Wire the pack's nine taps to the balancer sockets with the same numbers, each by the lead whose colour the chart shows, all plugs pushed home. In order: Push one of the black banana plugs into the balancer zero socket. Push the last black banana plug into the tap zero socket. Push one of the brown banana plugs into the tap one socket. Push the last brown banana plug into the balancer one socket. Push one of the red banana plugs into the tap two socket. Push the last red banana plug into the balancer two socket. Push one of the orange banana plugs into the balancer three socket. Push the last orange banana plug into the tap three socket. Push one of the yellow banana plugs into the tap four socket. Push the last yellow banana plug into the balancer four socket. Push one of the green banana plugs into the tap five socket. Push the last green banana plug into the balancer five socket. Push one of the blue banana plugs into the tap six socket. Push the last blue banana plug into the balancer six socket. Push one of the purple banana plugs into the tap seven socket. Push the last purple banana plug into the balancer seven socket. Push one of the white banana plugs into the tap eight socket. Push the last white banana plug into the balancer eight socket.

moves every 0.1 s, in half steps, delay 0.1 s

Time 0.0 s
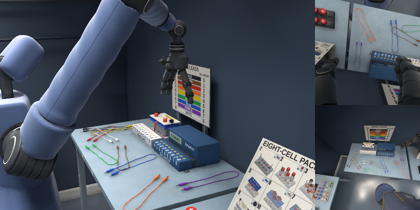C515 R521578583500600501449500586152t500408677i515590678m485590678e485484475

R496498501
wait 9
B500502500
B500507499
B501514498
B501522498
B501529497
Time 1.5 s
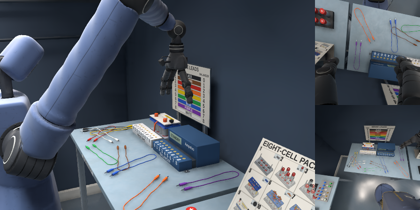C515 R520578585500600501449499586152t500408677i515590678m485590678e483484478

B501536496
B502542496
B502548495
B502554495
B503559494
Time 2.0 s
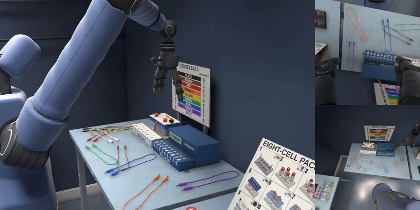C515 R511578600500600501450499587152t500408677i515590678m485590678e473484493

B503564494
B503568493
B503571493
B503573493
B503574492
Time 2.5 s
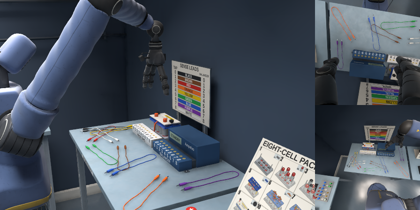C515 R497578627500600501452500588152t500408677i515590678m485590678e457484520

B503575492
B503575492
B503575493
B504573493
B504571493
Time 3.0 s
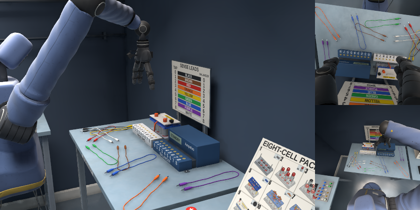C515 R482578657500600501455500589152t500408677i515590678m485590678e439484552

B503568493
B502565493
B502561494
R496496499 B502556495
B502550495
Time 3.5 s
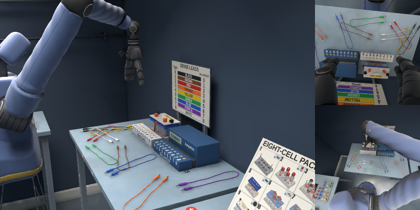C515 R469578685500600500457500590152t500408677i515590678m485590678e423484580

B502544495
B502537496
B502531497
B501524498
B500516498
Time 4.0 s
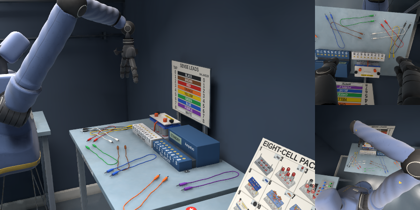C515 R461578702500600500459500591152t500408677i515590678m485590678e414484599

B500509499
hold
hold
hold
hold
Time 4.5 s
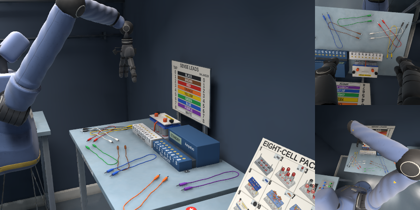C515 R459578706500600501459500591152t500408677i515590678m485590678e411484602

hold
R496496501
R498490501e504496501
R498484501e504488501
R496476501e504480501
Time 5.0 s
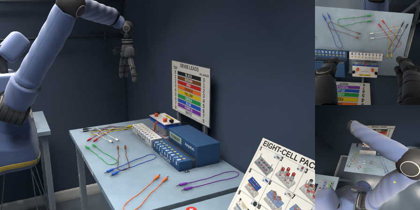C515 R459577706500600501459500591152t500408677i515590678m485590678e411482603

R494470502e504474501
R494460502e504466501
R496454501e504460501
R498448501e503458501
R498444501e499456503
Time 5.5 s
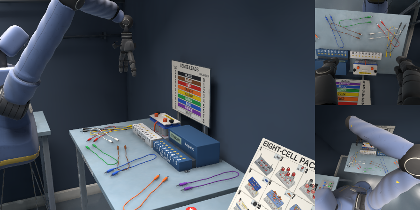C515 R459569706500600501459500591152t500408677i515590678m485590678e411475603

R496448501e501458502
R494452502e503458501
R496456501e504460501
R496456501e504460501
R496454501e504460501
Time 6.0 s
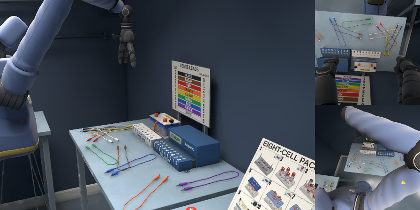C515 R459556706500600501459500591152t500408677i515590678m485590678e411463603

R496452501e504460501
R496454501e504460501
R496454501e504460501
R496456501e504460501
R496458501e504460501
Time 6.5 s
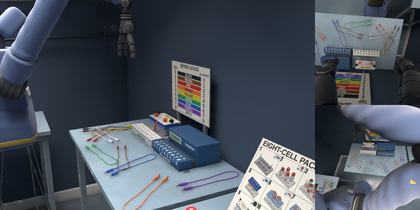C515 R459545706500600501459500591152t500408677i515590678m485590678e411452603

R496454501e504460501
R496454501e504460501
R496456501e504460501
R496458501e504460501
R496452501e504460501
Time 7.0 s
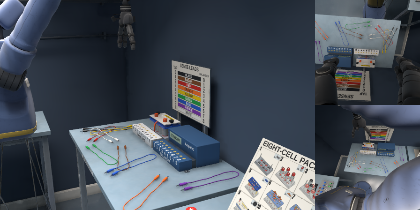C515 R459534706500600501459500591152t500408677i515590678m485590678e411441603

R496454501e504460501
R494456502e504460501
R494454502e504460501
R496454501e504460501
R496454501e504460501
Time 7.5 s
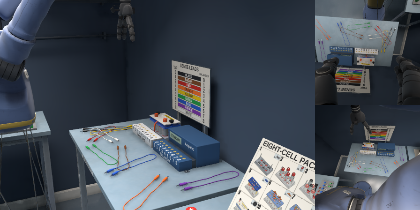C515 R459522706500600501459500591152t500408677i515590678m485590678e411429603

R496454501e504460501
R496454501e503460501
R496458501e504462501
R496456501e504462501
R496456501e504460501
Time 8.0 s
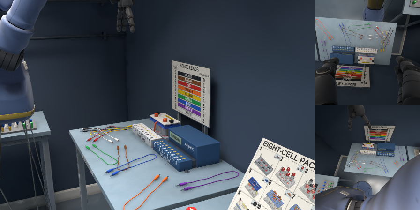C515 R459511706500600501459500591152t500408677i515590678m485590678e411418603

R494456502e504460501
R494456502e504460501
R496454501e504460501
R496452501e504460501
R496454501e504460501
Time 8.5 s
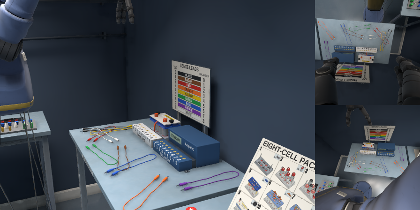C515 R459500706500600501459500591152t500408677i515590678m485590678e411407603

R496460501e506462500
R494466502e510464499
R494474502e510472499
R496482501e506482500
R496490501e504494501
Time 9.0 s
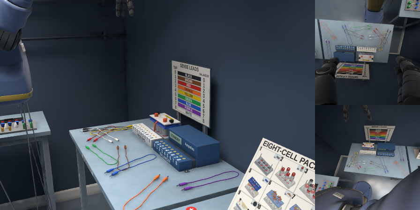C515 R459491706500600500459500591152t500408677i515590678m485590678e412396603

hold
hold
R495500504t500501500i500499500m500499500
R486522515500498500500t500509500i500491500m500491500
R478552529500492500500t500512500i500488500m500488500
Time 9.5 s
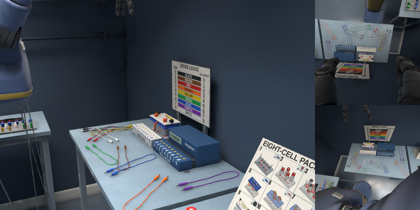C515 R459491706500600501459500591152t500409677i515589678m485589678e412396603

R470578541500478500500t500511500i500489500m500489500
R467590546500462500500t500508499i500490499m500490499e537526533
R462600550498448501500t500507500i500489500m500489500e534526543
R459606551500438500500t500506500i500489500m500489500e537530550
R457612552501432502500t500506500i500488500m500489500e539532554
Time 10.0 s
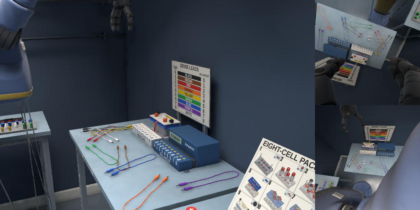C515 R451517719500600499429501570120t500426677i515568678m485568678e422403614

R457614552501428502500t500507500i500489500m500489500e536534564
R456618550501424502500t500508500i500489500m500489500e534536573
R456620550501420502500t500508500i500489500m500489500e532538578
R458618549501418504500t500509500i500489500m500489500e528540584
R455620548501418504500t500509499i500488495m500488495e525544589
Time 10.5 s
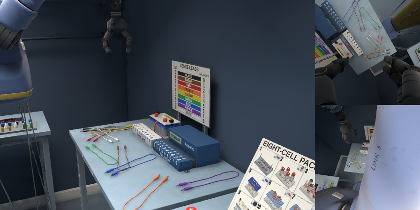C515 R442545730499600497401500515095t500436677i515553678m485554678e428409630

R455620548501418504500t500509499i500488489m500488490e521546594
R455620546501416504500t500509500i500487483m500487484e516550598
R455620546501416504500t500510499i500489486m500489486e513554602
R457620545501416504500t500512492i500489493m500489492e507558604
R454618544502418506500t500512487i500490498m500490497e504560605
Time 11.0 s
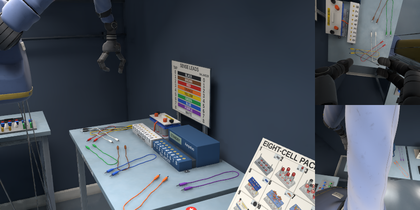C515 R431578742498600494417495444060t500451676i515533661m485533661e431420656

R453620542502418506500t500512484i500493499m500494499e499566604
R453620540502420506500t500511489i500494499m500495499e495570604
R453620540501424504500t500509495i500495500m500495500e490576603
R454616538501428504500t500507499e485576601
R451614536502432506500t500505500e488580591
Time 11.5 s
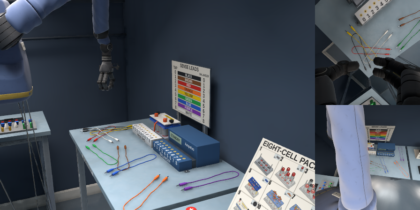C515 R419609753497600492475492404032t500469659i515523660m485524660e429437684

R454608531503446503500t500506500e516602562
R454600527503460503500t500504499i500499499m500499499e546626533
R460586519503478501500t500506498i500496498m500496498e558628509
R466568512t500500499i500499500m500499500e549614501
R477540506t500503499i500497499m500497499e530572500
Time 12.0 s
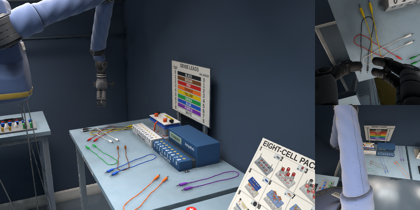C515 R408636760497600492512493401021t500477657i515520659m485520659e434464699

R486512503t500500501i500502501m500502501e511528500
Re504506499
hold
R498494501
R490472501e517508481
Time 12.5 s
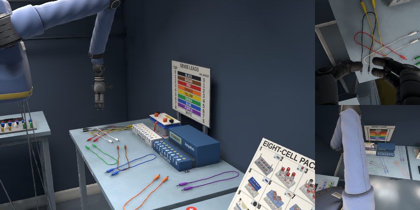C515 R406639761497600493512493401021t500477658i515521660m485521660e438473699

R473454503e531520468
R444470503e524540485
R417506504e499548522
R405542508
R407566512
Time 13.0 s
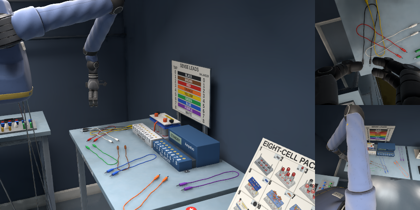C515 R394635762497600493512493401022t500477658i515521660m485522660e442478697

R420578507
R436580506
R456576503e497594520
R472568499e514608497
R488542496e519580489
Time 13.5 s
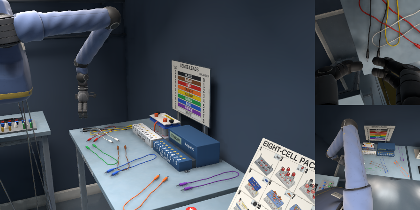C515 R377656764497600492512492401022t500477658i515521660m485522660e436498709

R495514498e511534494
Re505504496
hold
R500498500
R511510500497498499500e509530490
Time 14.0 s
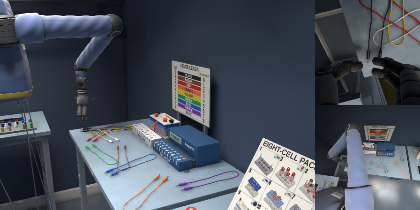C515 R376659763497600493512493401022t500477658i515521660m485522660e438508707

R521522499e518556479
R521534499496498499500e518572474
R516536498e510574481
R508538499e508580480
R500534500499500498500e507572478
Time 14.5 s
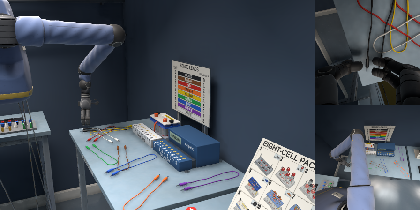C515 R381667763498599490513490401022t500477658i515521660m485522660e441521703

R496526499e502554487
R497518499
hold
R498502501
hold
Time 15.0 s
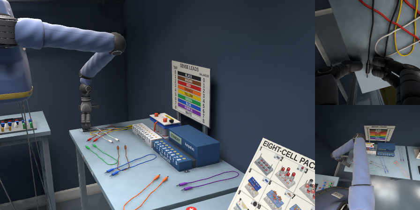C515 R381672763498599489513490401022t500477658i515521660m485522660e441532700

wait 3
R496496499
hold
hold
R496498501
hold
hold
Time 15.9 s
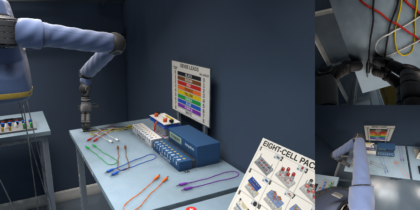C515 R381672763498599489513490401022t500477658i515521660m485522660e441532700

R499500498
R499502498
hold
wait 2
R496500501
R498502501
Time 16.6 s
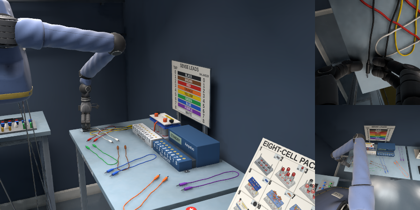C515 R381673763498599489513490401022t500477658i515521660m485522660e441532700

hold
hold
hold
R498500501
R498502501
hold
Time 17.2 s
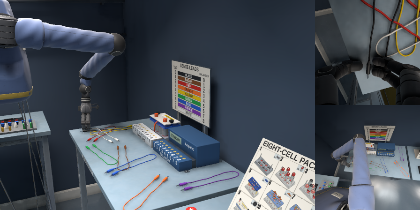C515 R381673763498599489513490401022t500477658i515521660m485522660e441533701

R497500499
Rt500499501
hold
hold
R497498499t500504501i500496500m500496500
